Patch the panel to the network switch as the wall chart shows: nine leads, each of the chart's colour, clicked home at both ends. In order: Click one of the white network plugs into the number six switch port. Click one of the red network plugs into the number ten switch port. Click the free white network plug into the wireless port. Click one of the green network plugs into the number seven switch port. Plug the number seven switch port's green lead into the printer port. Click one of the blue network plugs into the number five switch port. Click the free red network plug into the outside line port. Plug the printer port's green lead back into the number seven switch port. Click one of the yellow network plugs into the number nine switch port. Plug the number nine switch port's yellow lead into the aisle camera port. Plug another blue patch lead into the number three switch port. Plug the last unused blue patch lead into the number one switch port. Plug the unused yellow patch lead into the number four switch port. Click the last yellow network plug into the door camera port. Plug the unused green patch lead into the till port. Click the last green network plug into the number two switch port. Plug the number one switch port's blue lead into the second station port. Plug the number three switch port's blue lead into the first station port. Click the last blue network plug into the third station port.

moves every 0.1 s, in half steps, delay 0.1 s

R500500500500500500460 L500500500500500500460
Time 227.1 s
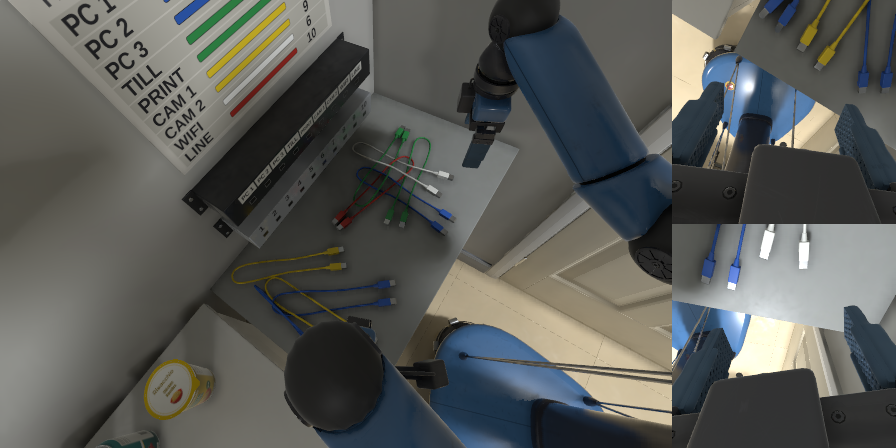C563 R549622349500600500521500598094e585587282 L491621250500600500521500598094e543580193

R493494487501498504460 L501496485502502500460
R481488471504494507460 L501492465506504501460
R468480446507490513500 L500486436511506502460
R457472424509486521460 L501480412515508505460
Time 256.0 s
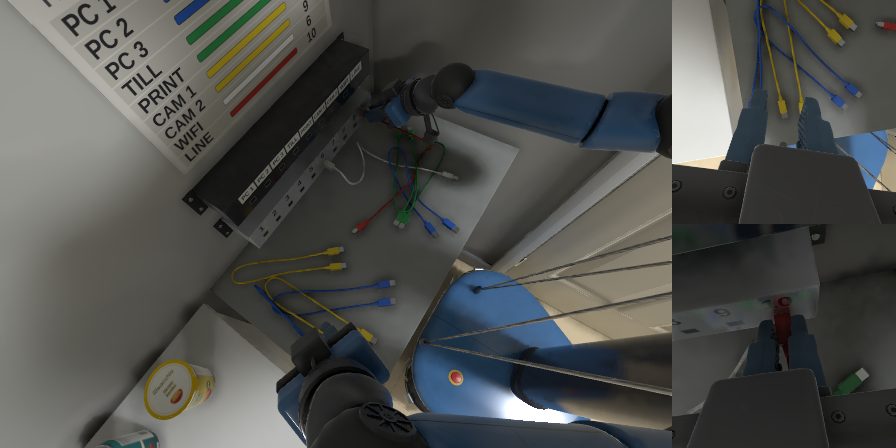C563 R502638390438565544558499582018e606588323 L480602259471588538580500560028e568587228

hold
R505494497
R514484491
R525472482
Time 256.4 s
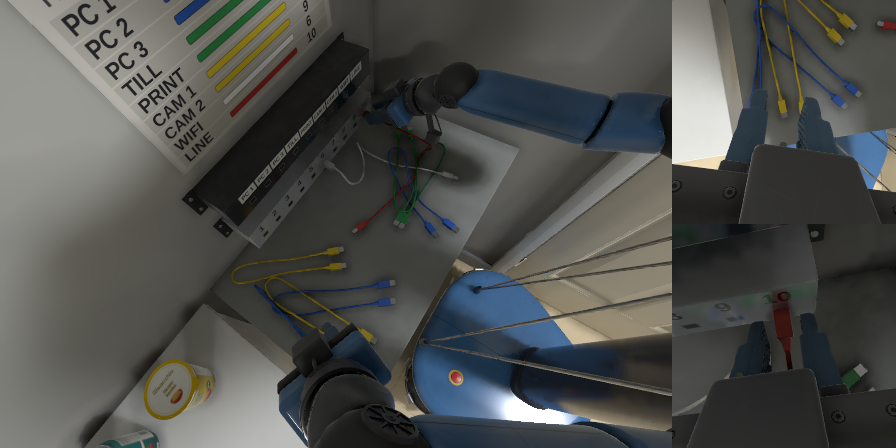C563 R504636388439565544558499582028e608588322 L480602259471587539580500560028e568587228

R537462473500500498500
R555452470496500493500
R578446471493498485500
R592444472492496481500
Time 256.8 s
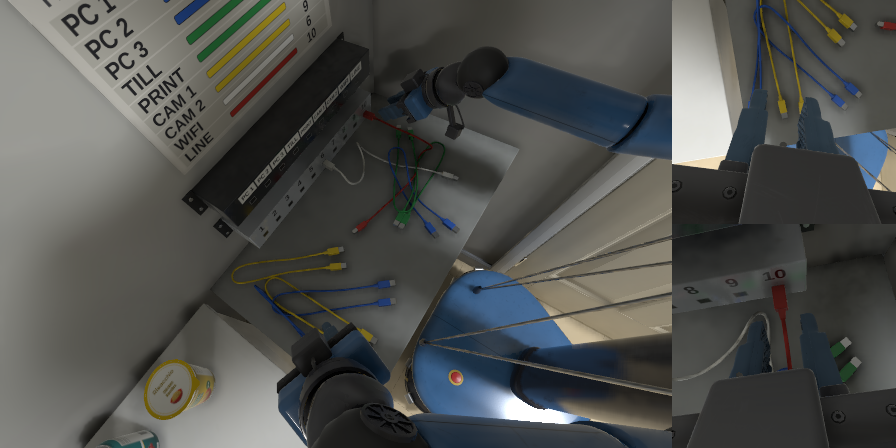C563 R513628383441569543557498582028e615588318 L480602259471587539580500560028e568587228

R598444472489492480500
R600444472487486478500
R598442472487480480500
R596444471488476482500
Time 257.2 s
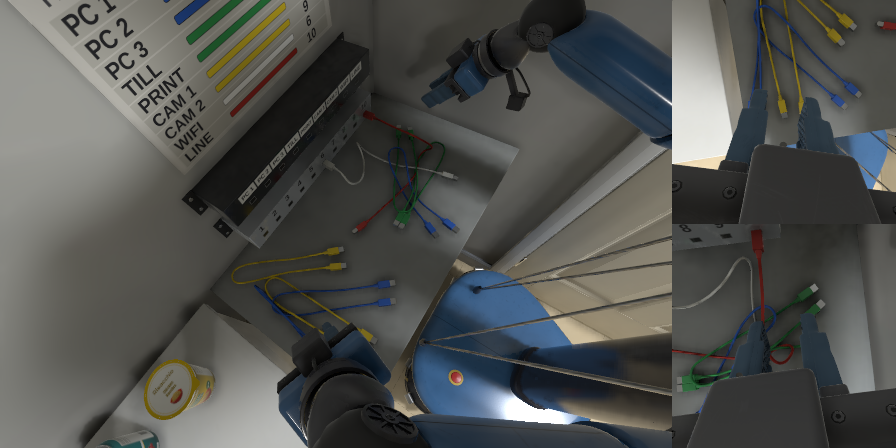C563 R538614376450581530548497588028e626587309 L480602259471587539580500560028e568587228

R592448474489474486500
R577456477492474490500
R558466483494478491500
R537478490496486493500
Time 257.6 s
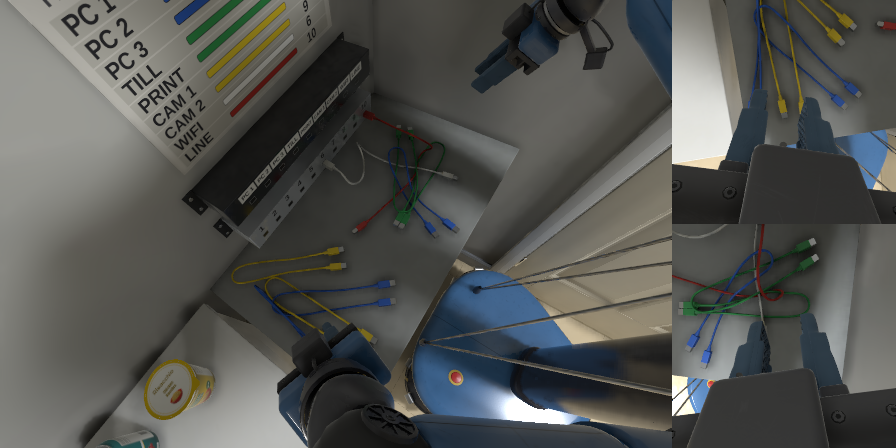C563 R553604371452586517533499595028e627586304 L480602259471587539580500560028e568587228

R516490497497494497500
hold
hold
hold
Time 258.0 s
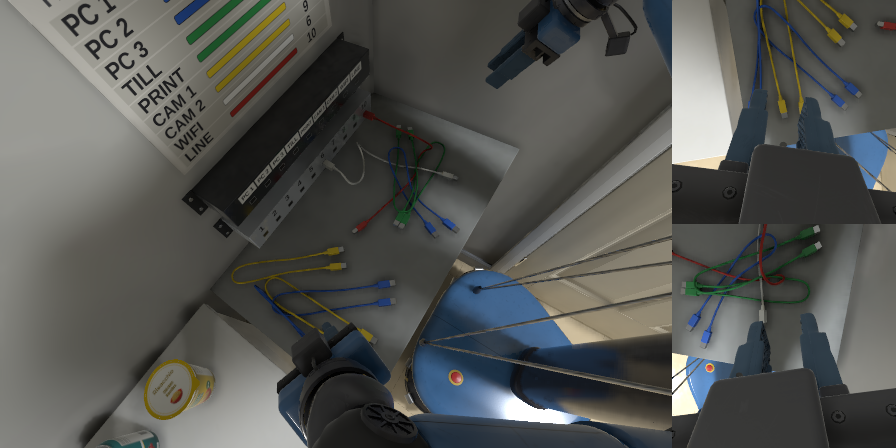C563 R557602370453587514528500596028e625586304 L480602259471587539580500560028e568587228

hold
R500500502
hold
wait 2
R492512508493510497528
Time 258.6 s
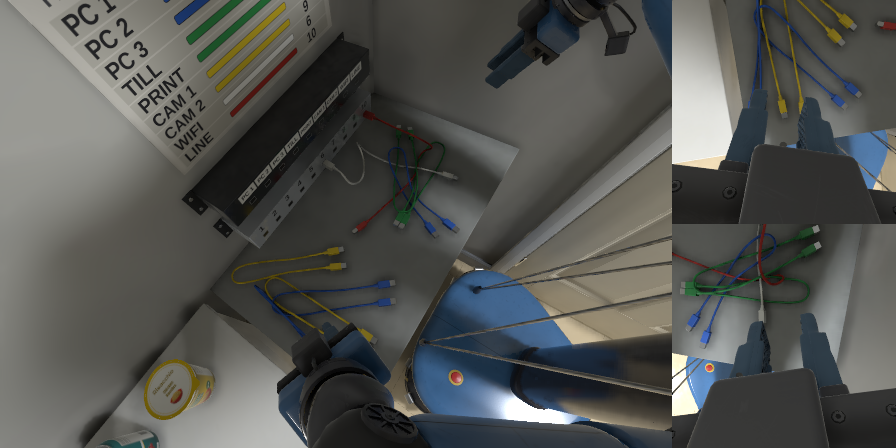C563 R557603371453587514528500596028e625586304 L480602259471587539580500560028e568587228

R481526514485524495500
R466542524478536493500
R458554532473548490500
R450562535470554486500
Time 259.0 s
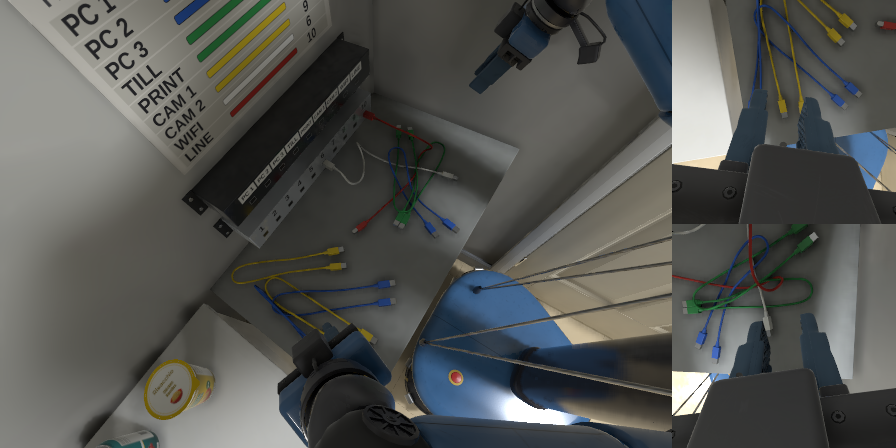C563 R551610375460591511548510587028e622587309 L480602259471587539580500560028e568587228

R448566536472558484500
R449568538476560483500
R449570538480562482500
R447574540484562481500
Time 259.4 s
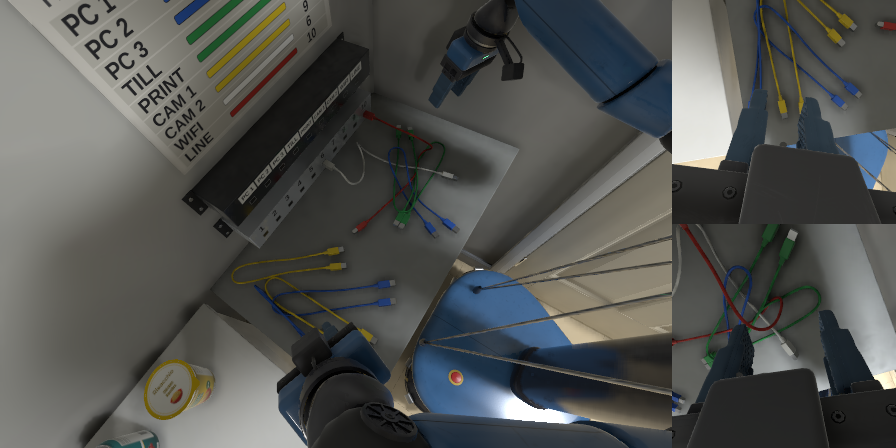C563 R540625383476597506582516554056e610588323 L480602259471587538580500560028e568587228

R447578540485562479500
R449582540489560480500
R452582535496554482500
R467570526499538488500
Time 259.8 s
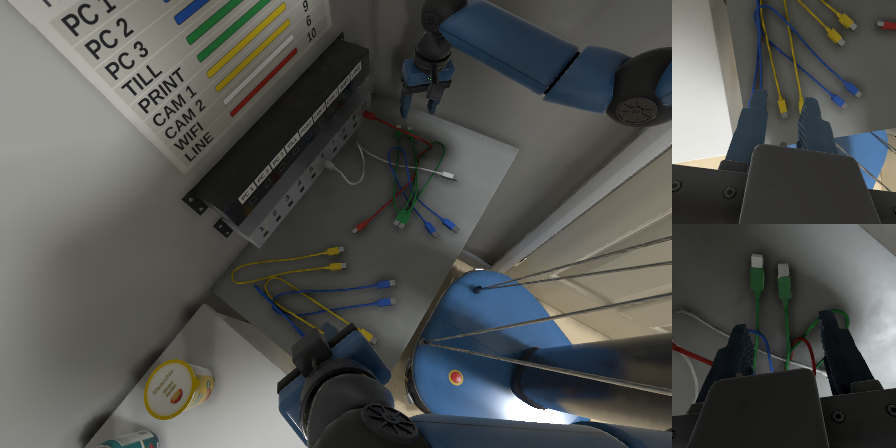C563 R527645392497600504600503506056e590582339 L480602259471587538580500560028e568587228

R483552514500520492500
R495528505500508498500
hold
hold
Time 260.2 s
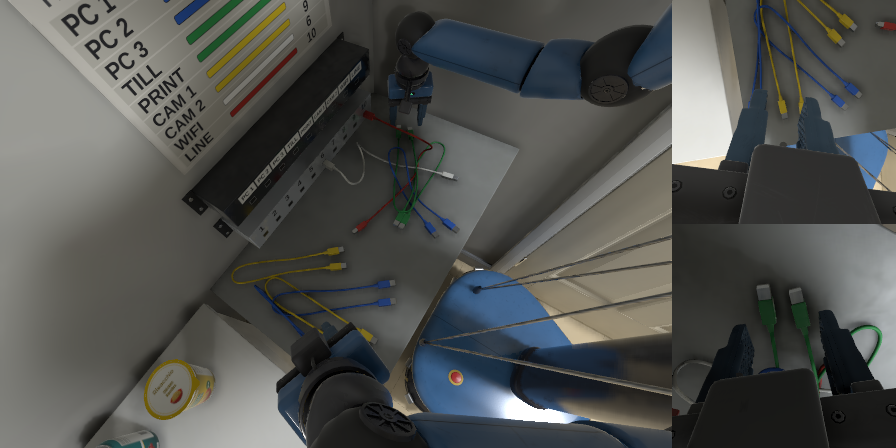C563 R525652394500600503600500496056e585580342 L480602259471588538580500560028e568587228

hold
R500512500
R500526500
R500538500
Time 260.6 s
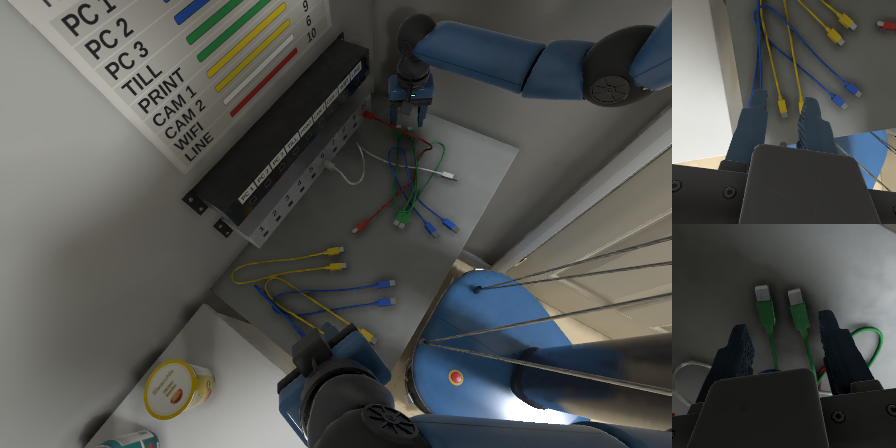C563 R525654394500600503600500496056e586580342 L480602259471587539580500560028e568587228

R500542500
R500536498
R500526498502502500500
R500514500
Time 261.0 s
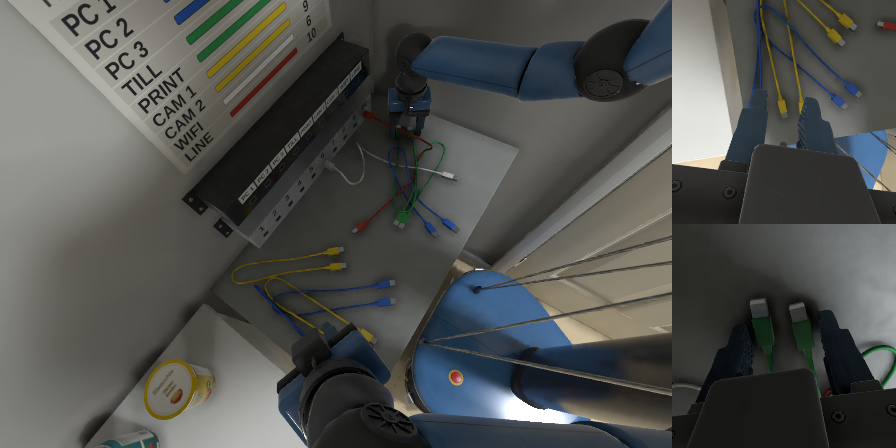C563 R525662394500600503600500496056e584579344 L480602259471587539580500560028e568587228

R502504500500500500500
hold
R500498500500500500460
R500498500500500500460
R500500500500500500460
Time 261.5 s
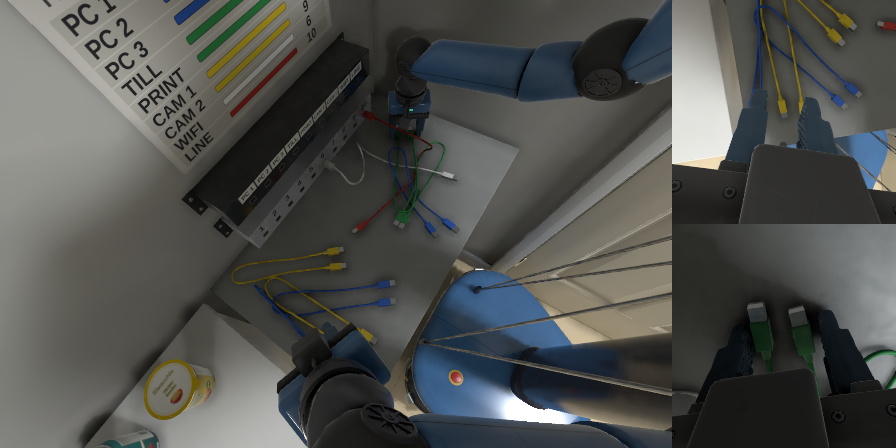C563 R525664394501600504600500496056e583578344 L480602259471587539580500560028e568587228

hold
hold
R500498500500500500460
R500498500500500500469
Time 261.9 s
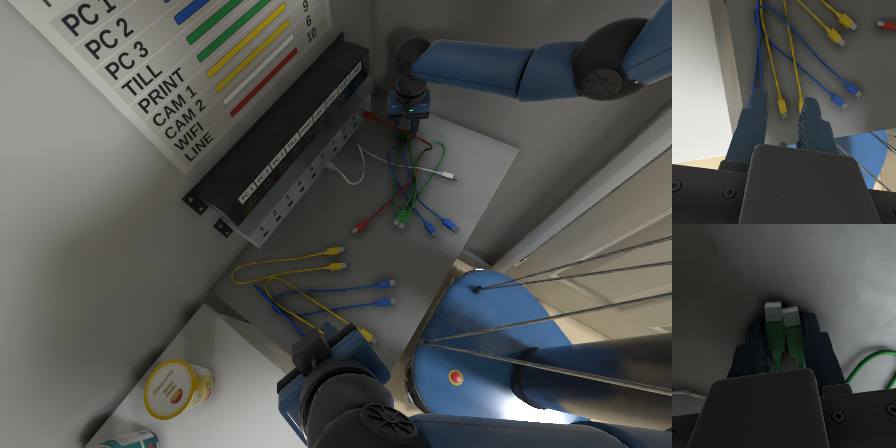C563 R525664394501600504600500496028e583578344 L480602259471587539580500560028e568587228

hold
hold
hold
hold
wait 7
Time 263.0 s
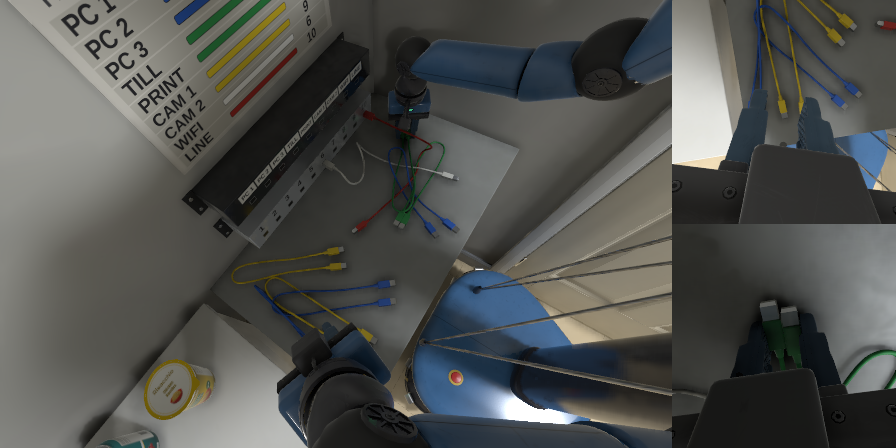C563 R525664394501600504600500496027e583578344 L480602259471587539580500560028e568587228

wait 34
R500486502
R503470503500498500500
R510452508500494500500
R518440515502492500500
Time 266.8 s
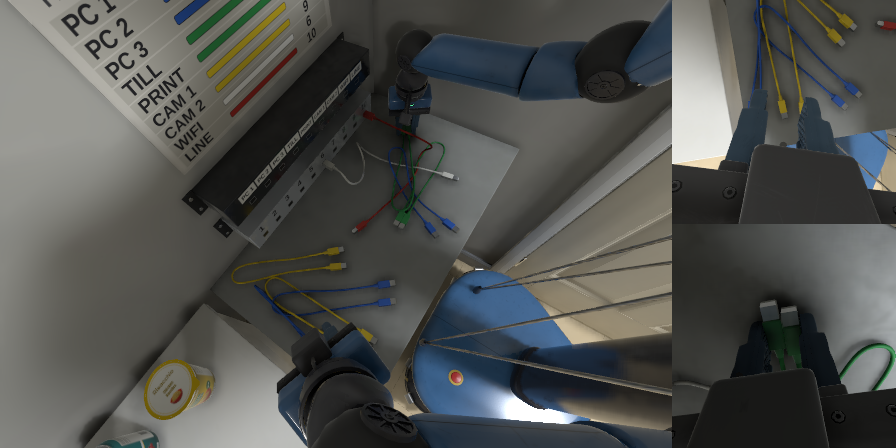C563 R526657395500600504600500498027e585579343 L480602259471587539580500560028e568587228

R524432515504488501500
R527426512506486501500
R531424503508484500500
R532424495510484500500
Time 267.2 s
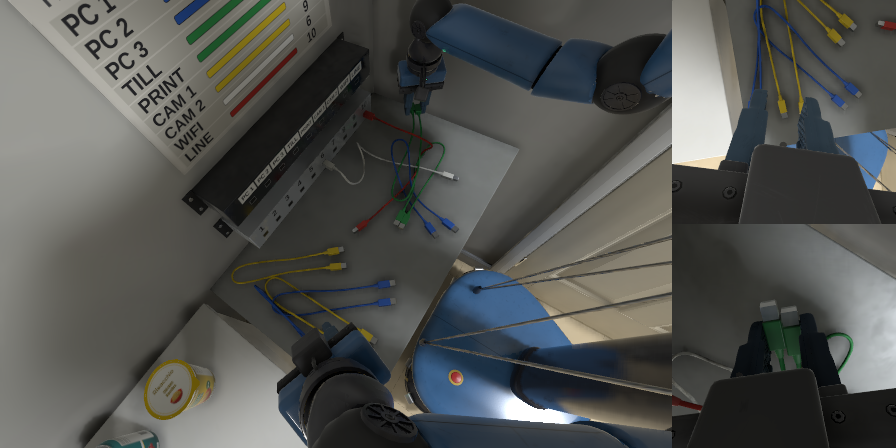C563 R530644397499600508600501506027e590582340 L480602259471587539580500560028e568587228

R530424485512484499500
R530426479512482499500
R535432474511480502500
R541436471511480504500
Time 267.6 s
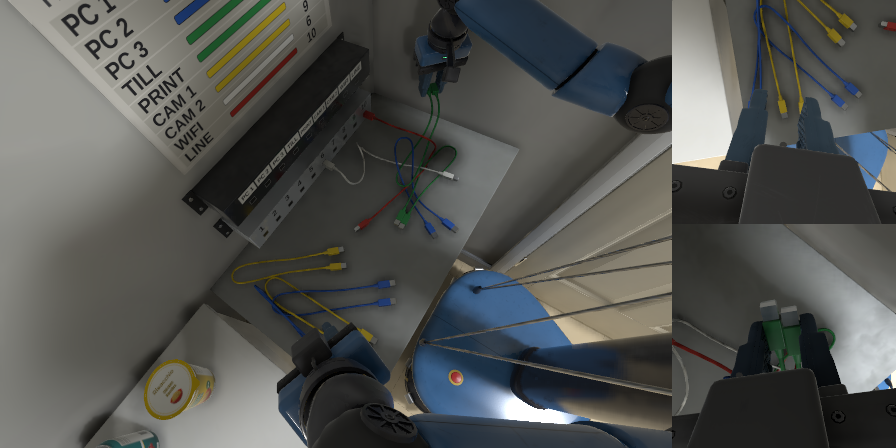C563 R537627394496599517598501519027e597585334 L480602259471587539580500560028e568587228

R546440467511478504500
R549446463511476502500
R551450460509474502500
R552454458509474502500
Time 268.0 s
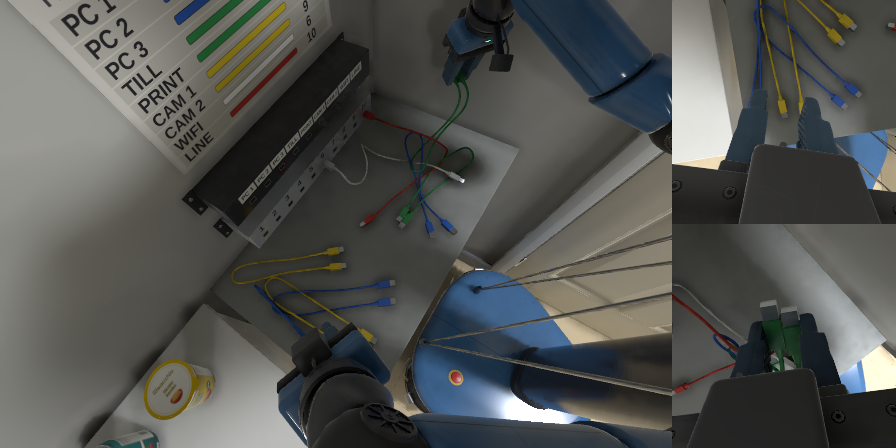C563 R549613385488596524592502539027e610588322 L480602259471587539580500560028e568587228

R551460460509476502500
R547466463509476502500
R538474469509480502500
R528482478506486501500
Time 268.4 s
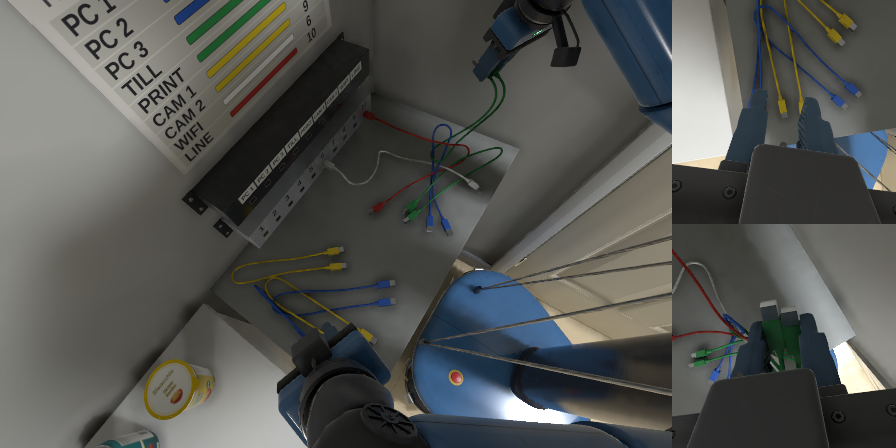C563 R558606378482594528585501553027e619588315 L480602259471587539580500560028e568587228

R514490489
R503496497500498500500
hold
hold
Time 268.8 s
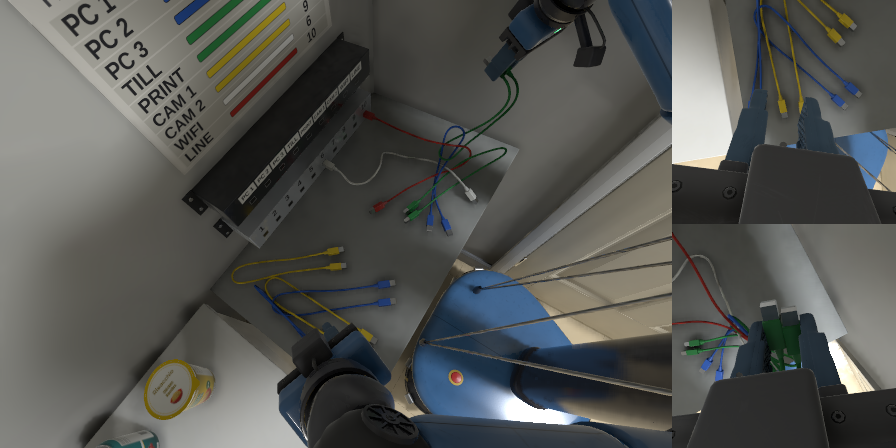C563 R561604376480594529582500557027e623587311 L480602259471587539580500560028e568587228

R500500500
hold
hold
hold
